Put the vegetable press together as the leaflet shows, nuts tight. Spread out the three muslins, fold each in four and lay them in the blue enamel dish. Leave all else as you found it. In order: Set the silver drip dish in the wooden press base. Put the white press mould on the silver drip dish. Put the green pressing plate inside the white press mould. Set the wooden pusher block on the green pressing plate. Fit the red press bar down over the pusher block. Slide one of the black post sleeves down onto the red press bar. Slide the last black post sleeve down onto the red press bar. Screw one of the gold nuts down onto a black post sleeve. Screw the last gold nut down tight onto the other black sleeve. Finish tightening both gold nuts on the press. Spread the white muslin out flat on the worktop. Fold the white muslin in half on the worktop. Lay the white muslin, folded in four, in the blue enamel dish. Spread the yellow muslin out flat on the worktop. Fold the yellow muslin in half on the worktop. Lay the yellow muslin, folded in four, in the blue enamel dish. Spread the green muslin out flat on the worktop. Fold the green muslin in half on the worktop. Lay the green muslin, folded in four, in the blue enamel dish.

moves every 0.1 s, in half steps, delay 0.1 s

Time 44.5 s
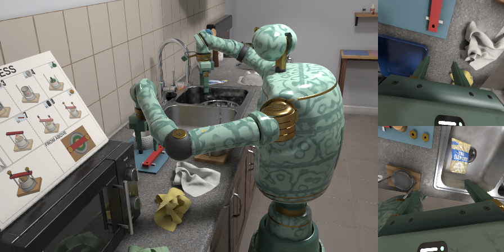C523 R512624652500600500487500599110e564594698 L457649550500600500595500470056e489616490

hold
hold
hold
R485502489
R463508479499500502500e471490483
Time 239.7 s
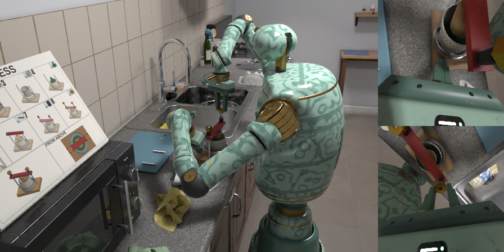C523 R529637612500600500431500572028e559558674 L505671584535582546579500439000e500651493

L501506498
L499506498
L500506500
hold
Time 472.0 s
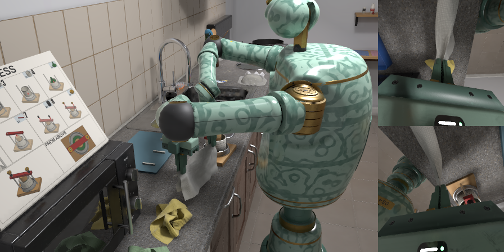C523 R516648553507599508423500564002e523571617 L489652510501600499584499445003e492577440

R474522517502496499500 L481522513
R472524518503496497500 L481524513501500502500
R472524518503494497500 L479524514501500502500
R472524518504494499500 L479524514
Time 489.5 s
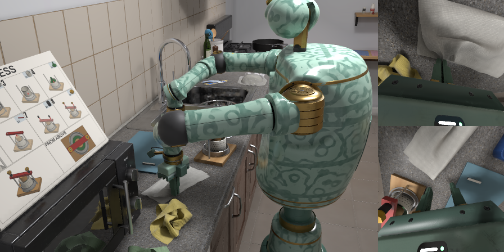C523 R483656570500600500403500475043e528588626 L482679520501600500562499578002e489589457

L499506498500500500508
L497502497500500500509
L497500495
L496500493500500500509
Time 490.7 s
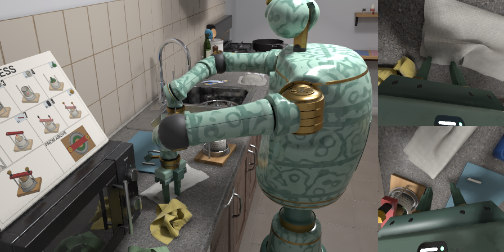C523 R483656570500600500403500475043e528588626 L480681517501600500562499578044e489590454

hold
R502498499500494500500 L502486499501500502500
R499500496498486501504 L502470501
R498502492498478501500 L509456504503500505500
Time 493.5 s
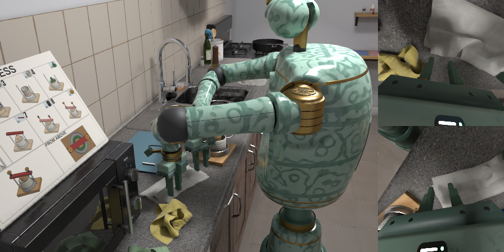C523 R506672549502600497424499435034e526601619 L482674515503600498555500584035e489585453

R509514494
L500500500
R502500499
hold
hold
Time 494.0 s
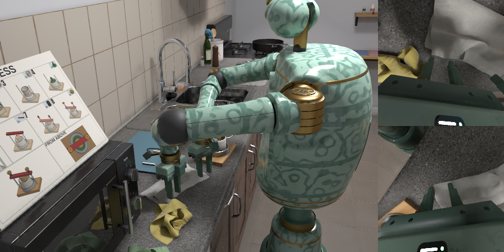C523 R509676548503600496425499434034e527604618 L482676514504600497554500584035e489586454

R498502501499500498500 L500502500
R498506499 L500508500
R497510497 L500512500e500502506
R497512497 L500514500
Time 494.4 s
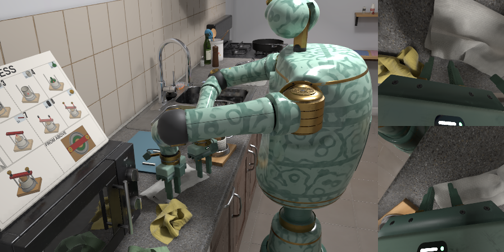C523 R508677548504600496425500434034e527605618 L482677514504600497554500584035e489587454

R498510499 L500512500
R499508498 L502510501502500499500
R499504498
hold
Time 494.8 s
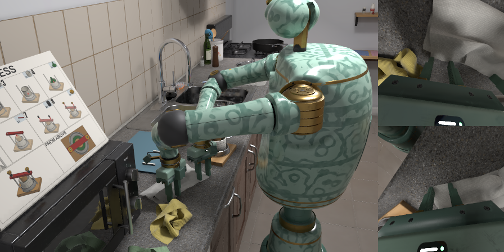C523 R507679547504600496425500434034e527606617 L482680515505600498554499584035e489588454

hold
R502500499 L500500500
R502502499 L500502500
R502504499 L502504499
R500506500 L502506499
R500506500 L500506500
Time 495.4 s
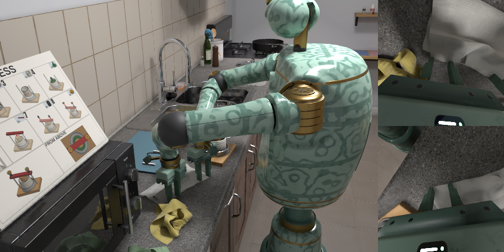C523 R508680547504600496425500434034e527607617 L482680515505600498554500584035e489588454

R502506499 L500506500
L502506499500500500497
R500506500501498498500 L501506498500500500490
L499506498
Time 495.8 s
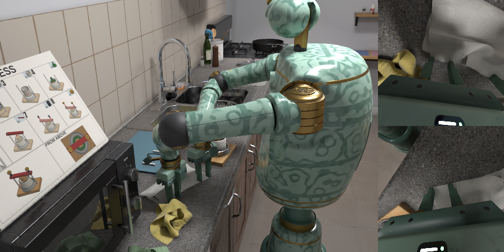C523 R508680547503600496425499434034e527607617 L482681515504600498554499584025e489589454

L499504498498498501509
hold
hold
hold
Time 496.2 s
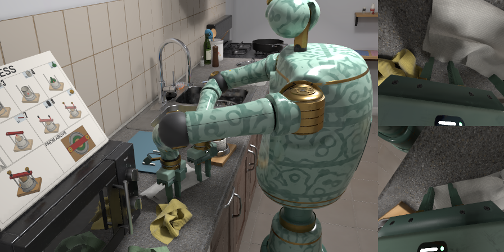C523 R507680547503600496425500434034e527607617 L482681515504600498553500584034e489589455

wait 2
R502506499500500500500 L499506498
R502504499498500501500 L499506498501500498500
hold
R500506500
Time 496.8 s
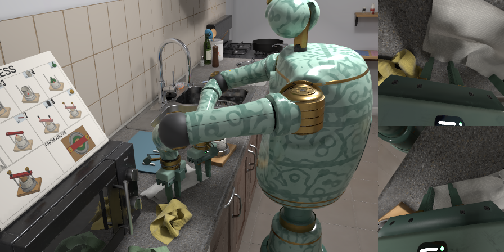C523 R508680547503600495425499434034e527607617 L482681515505600499554499584034e489589454

L501504498500500500500
hold
hold
R502506501500500500493 L500504500500500500493
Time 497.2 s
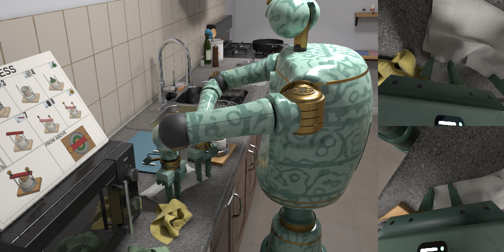C523 R508680547503600495425499434034e527607617 L482681515505600499554499584034e489589454

L500506500
hold
L501506498
R500506500501500498497 L501506498499500498497
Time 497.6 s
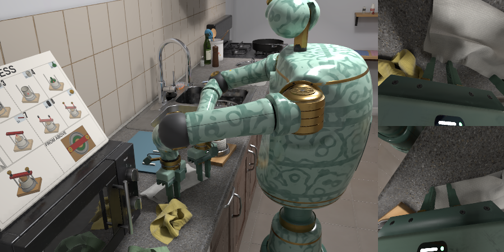C523 R508680547502600495425498434028e527607617 L482681515504600499554499584027e489589454

hold
R501504502500500500494 L501506498499500498495
hold
R502506501499500498496 L502506499500500500496
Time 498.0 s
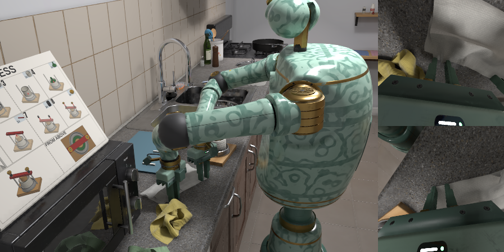C523 R507680547502600495425498434020e527607617 L482681514505600499554498584020e489589454

hold
R502506501501502498494 L501506498499500498495
hold
R503506503502500499497 L502506499499498498497
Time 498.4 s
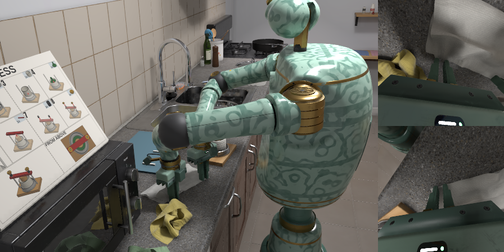C523 R507680547503600495425499434011e527607617 L482681515505600499554498584011e489589454

hold
R501506504500500500497 L502506499500500500497
R501506502499500498500
R501506502499500498507 L501504498500500500505
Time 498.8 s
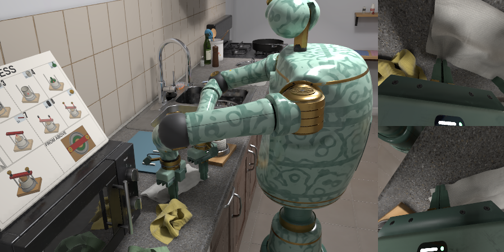C523 R508680547502600495425498434000e527607617 L482681515504600499554498584002e489589454

L499506498
hold
hold
R501506502502500499495 L502506499499500498495
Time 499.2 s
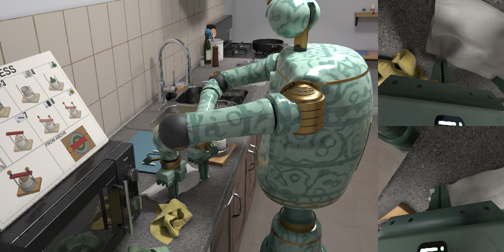C523 R508680547503600494425498434003e527607617 L482681515504600499554498584004e489589454

hold
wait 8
R501502502 L502504499
R501500502500500500510 L502500501504500499500
R501494502500500500508 L505494505510500497500
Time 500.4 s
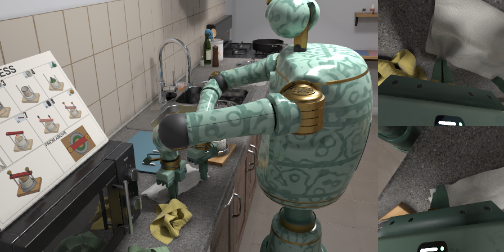C523 R508680547503600495425499434000e527607617 L482681515505600499554498584002e489589454

R502490501502500501526 L505490505512500497500
R501486502 L505488505514500496500
R501488502502500501536 L505488505517500494500
R499496502501500502500 L503492503516500492500
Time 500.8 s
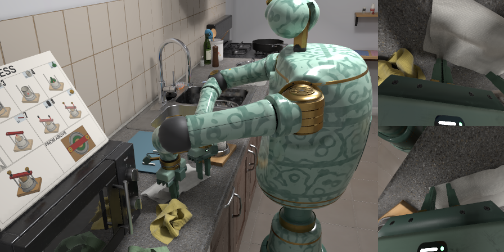C523 R507678547502600496425499434040e527606617 L483679516507599508554489584002e490589449

R499504502501500502500 L501496502516500492500
R499508502 L500498500513500493500
R501508502 L500498500509500496500
R502504499
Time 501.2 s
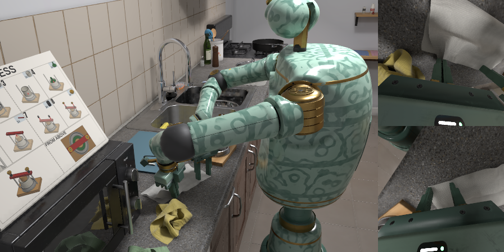C523 R507679548501600497425498434042e527606618 L483678516513597519553477582002e492592444

hold
hold
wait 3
R502504499
R502506499
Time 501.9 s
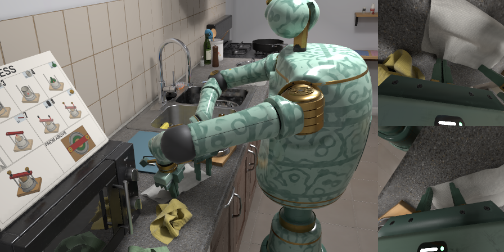C523 R507679548501600497425498434042e527606617 L482678516513597520552476582002e492592443

R500508500
R500508500
R500508500
hold
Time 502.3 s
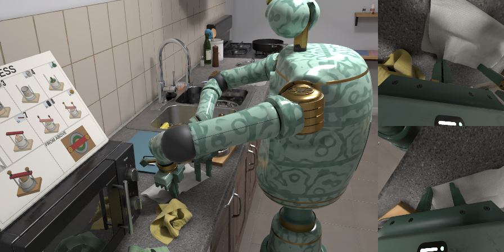C523 R507680548501600497425499434042e527607617 L483678516513597520552476582002e492592443

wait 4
R500506500500500500500
hold
hold
hold
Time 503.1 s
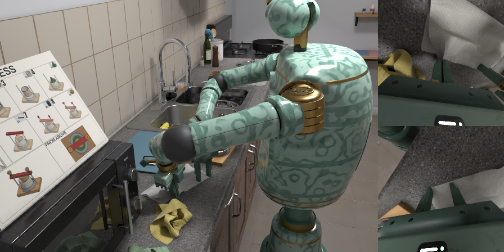C523 R507680548501600497425499434042e527607617 L483678516513597520552476582002e492592443

hold
R500506500500500500493
hold
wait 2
R500508500499500498497
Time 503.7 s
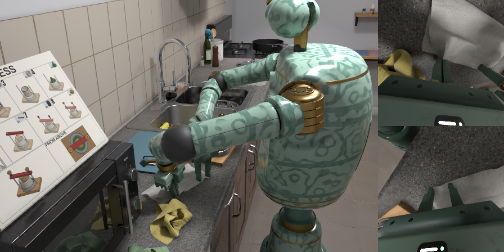C523 R507680547501600497425499434036e527607617 L483678516513597520552476582002e492592443

hold
hold
R500506500
R500506500500500500495
hold
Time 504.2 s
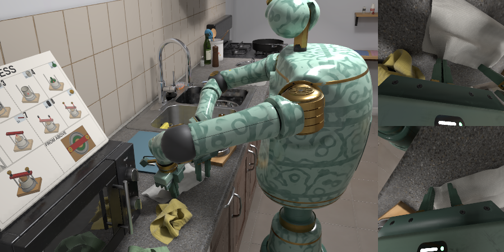C523 R507680547501600497425499434033e527607617 L483678516513597520552476582002e492592443

hold
R502508499
R502508499500500500496
hold
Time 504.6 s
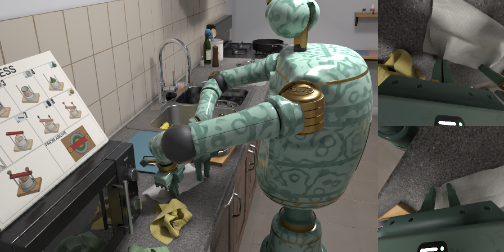C523 R507680547500600497425498434024e526607616 L483678516513597520552476582002e492592443

hold
R500506500
R500506500499500498495
hold
R502508499
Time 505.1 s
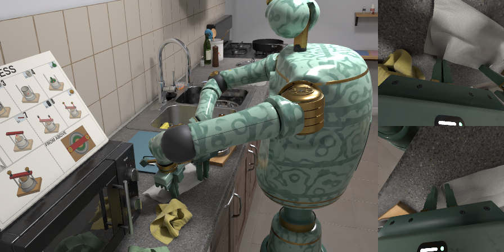C523 R507680547501600497425499434020e526607616 L483678516513597520552476582002e492592443

hold
R502508499500500500496
hold
R502506501
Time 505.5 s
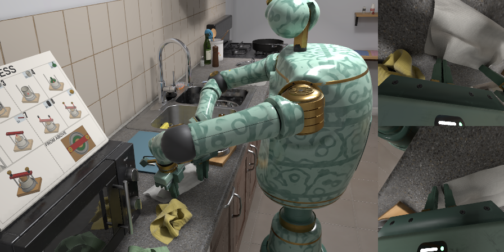C523 R507680547500600497425498434016e526607616 L483678516513597520552476582002e492592443

hold
R500508500499500498496
hold
hold
hold
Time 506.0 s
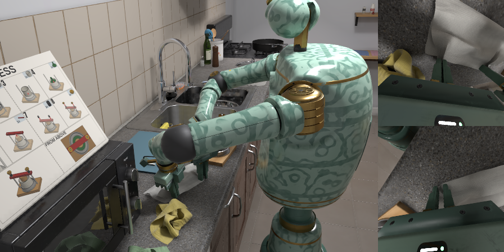C523 R506680547501600497425498434012e526607616 L483678516513597520552476582002e492592443

R500506500499502498496
hold
hold
hold
R502508501500500500497
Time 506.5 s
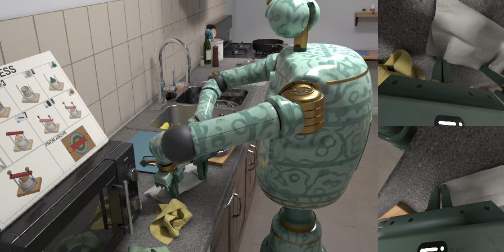C523 R506680547501600497425499434007e526607616 L483678516513597520552476582002e492592443

R500508500
hold
hold
R500506500
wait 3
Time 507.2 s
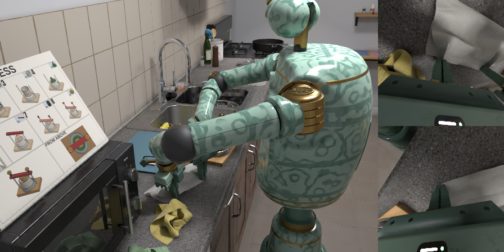C523 R506680547501600497425498434003e526607616 L483678516513597520552476582002e492592443

hold
R500508500
hold
hold
R500506500
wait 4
R502508499
hold
hold
R500506500
hold
hold
hold
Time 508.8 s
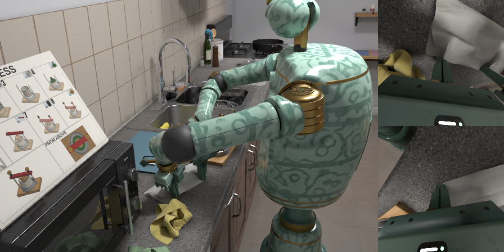C523 R506680547501600497425499434003e526607616 L483678516513597520552476582002e492592443

hold
hold
R502508501
hold
R502506499
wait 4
R502508501
hold
hold
R502506499
hold
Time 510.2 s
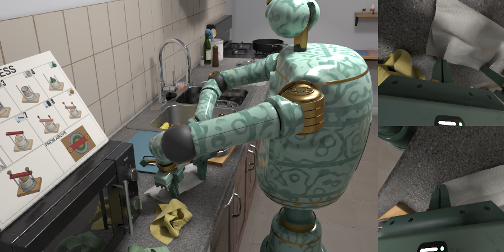C523 R506680547500600497425498434003e526607616 L483678516513597520552476582002e492592443

hold
hold
hold
R502508501
hold
hold
R502506499
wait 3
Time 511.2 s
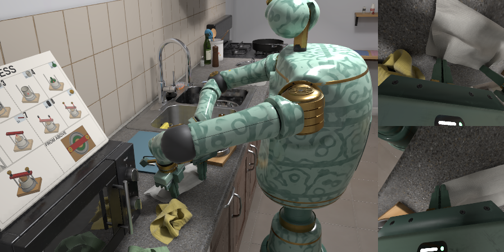C523 R506680547500600497425498434003e526607616 L483678516513597520552476582002e492592443

hold
R502508501
hold
hold
R502506499
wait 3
R502508501
hold
hold
R500496500500494500500 L500488500500502500500
R499480502500486500500 L501476502498504501500
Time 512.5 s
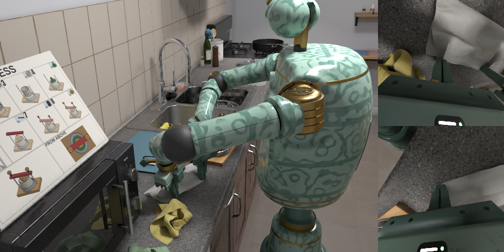C523 R506680547500600497425498434003e526607616 L483678516513597520552476582002e492592443

R495460503501478502500 L497462505496508501500
R493448504501474504500 L495452505496510501500
R489442507501478504500 L492448508
R486442510501484502500 L488450511
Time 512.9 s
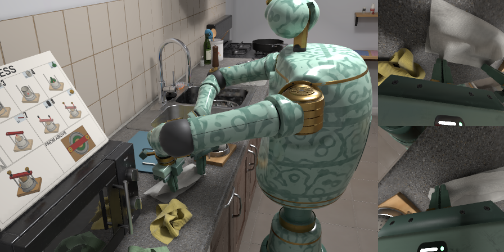C523 R505673547499600497435497424002e525602617 L482671517513598517557478579002e491588443

R481446513501490502500 L485452514
R477448516500494500500 L483452515501498502500
R476452521 L479454516501496502500
R475456521500498500500 L477458516
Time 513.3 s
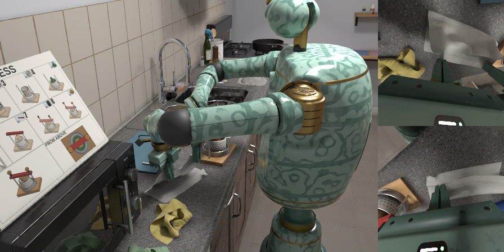C523 R501661550498600497442497419002e525594620 L479660520513598517557479579002e491582445

R476464519 L481466515
R481476515500498500500 L485476512500498500500
R491488506 L493488506
R498494501
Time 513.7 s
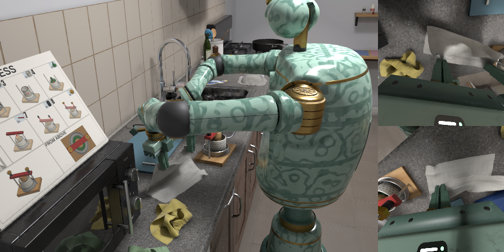C523 R496654554498600497443497418002e526589622 L474653523512598517556479580002e490578448

R500498500
L500500500
hold
R502500499
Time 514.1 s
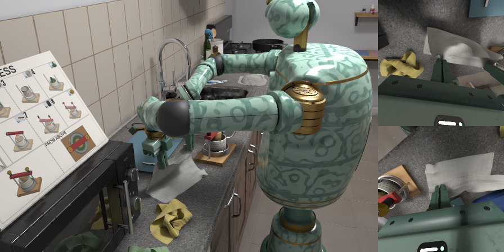C523 R496653554498600497443497418002e526589622 L474652523512598518555479581002e490578448

hold
hold
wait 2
R497488505502500501500 L497488505501500502500
R490476509503498503500 L492476508501498504500
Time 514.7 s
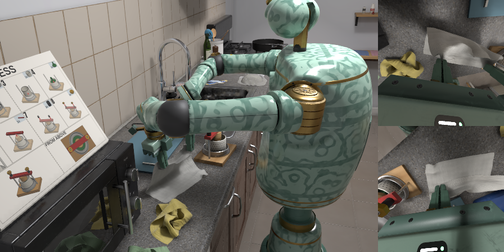C523 R496653554498600497443497418002e526589622 L474652523512598518555479581002e490578448

R484462517504498507500 L487462514502498508500
R478452520504496509500 L482454519503498512500
R475448523505496511500 L477450523505496511500
R471446524505496511500 L475450521505496511500
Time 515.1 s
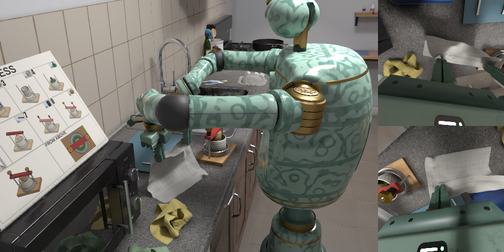C523 R492646557494600500445496417002e526584624 L471645526507598519555480581002e490574449

R469448523505496511500 L472450520505496511500
R467450523507496511500 L473452522505496511500
R467454525507498511500 L471452522505496513500
R465454526505496513500 L469454523506496515500
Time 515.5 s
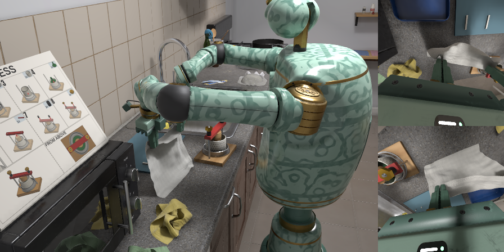C523 R486635562486599504448495415002e527577625 L465635530499597523554482582002e491569451

R461454527506496517500 L464454522506496517500e504474514
R461456525507496519500 L462456522507496519500
R457458526507496519500 L460458523507496519500
R457460526507496519500 L460460523507496519500
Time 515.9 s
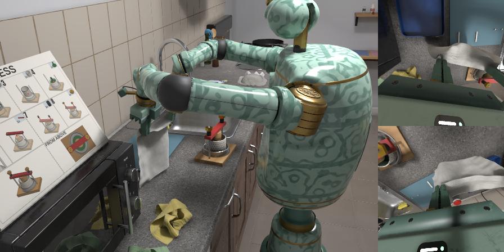C523 R478626568475596507450494413002e529573627 L458626535486595527554485583002e491564454

R464468522506498515500 L467468517506498515500
R475478515505498511500 L476478512505498511500
R487488505 L487488505
hold
